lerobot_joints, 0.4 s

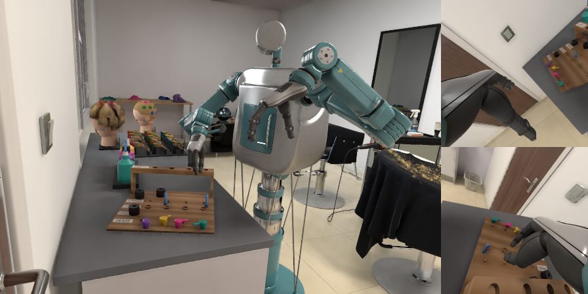R joints 48 22 -64 113 29 -72 45, 429 24 133, -2 18 -98, 85 52 8, 9, tips 15 30 124, 16 64 126, 6 44 75. L joints 39 68 -4 117 76 -91 14, 438 381 339, 0 0 -100, -97 26 0, 96, tips 15 12 123, 21 -106 124, 4 -106 125. Torso joints 366. Base. Camera 976 883 476, -58 -78 -24, -81 59 6
{"right_j1.pos": 48.0, "right_j2.pos": 22.4, "right_j3.pos": -63.9, "right_j4.pos": 113.4, "right_j5.pos": 29.2, "right_j6.pos": -71.7, "right_j7.pos": 45.4, "right_grip.pos": 9, "right_thumb_x.pos": 15.5, "right_thumb_y.pos": 30.1, "right_thumb_z.pos": 124.4, "right_index_x.pos": 15.6, "right_index_y.pos": 63.8, "right_index_z.pos": 125.8, "right_middle_x.pos": 6.3, "right_middle_y.pos": 43.6, "right_middle_z.pos": 74.6, "left_j1.pos": 39.4, "left_j2.pos": 68.5, "left_j3.pos": -3.9, "left_j4.pos": 116.6, "left_j5.pos": 76.3, "left_j6.pos": -91.0, "left_j7.pos": 14.5, "left_grip.pos": 100, "left_thumb_x.pos": 15.2, "left_thumb_y.pos": 12.0, "left_thumb_z.pos": 123.1, "left_index_x.pos": 21.2, "left_index_y.pos": -105.6, "left_index_z.pos": 124.2, "left_middle_x.pos": 4.1, "left_middle_y.pos": -106.2, "left_middle_z.pos": 125.3, "t1.pos": 365.8, "forward.pos": 0.0, "left.pos": 0.0, "turn_left.pos": 0.0}

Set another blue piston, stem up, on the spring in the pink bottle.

{"right_j1.pos": 50.0, "right_j2.pos": 12.0, "right_j3.pos": -73.6, "right_j4.pos": 102.4, "right_j5.pos": 21.9, "right_j6.pos": -70.4, "right_j7.pos": 41.4, "right_grip.pos": 9, "right_thumb_x.pos": 15.6, "right_thumb_y.pos": 29.7, "right_thumb_z.pos": 124.4, "right_index_x.pos": 15.6, "right_index_y.pos": 63.7, "right_index_z.pos": 125.8, "right_middle_x.pos": 6.3, "right_middle_y.pos": 43.6, "right_middle_z.pos": 74.7, "left_j1.pos": 39.7, "left_j2.pos": 68.5, "left_j3.pos": -3.9, "left_j4.pos": 116.7, "left_j5.pos": 76.5, "left_j6.pos": -91.2, "left_j7.pos": 14.5, "left_grip.pos": 100, "left_thumb_x.pos": 15.2, "left_thumb_y.pos": 11.9, "left_thumb_z.pos": 123.1, "left_index_x.pos": 21.2, "left_index_y.pos": -105.6, "left_index_z.pos": 124.3, "left_middle_x.pos": 4.1, "left_middle_y.pos": -106.1, "left_middle_z.pos": 125.3, "t1.pos": 364.5, "forward.pos": 0.0, "left.pos": 0.0, "turn_left.pos": 0.0}
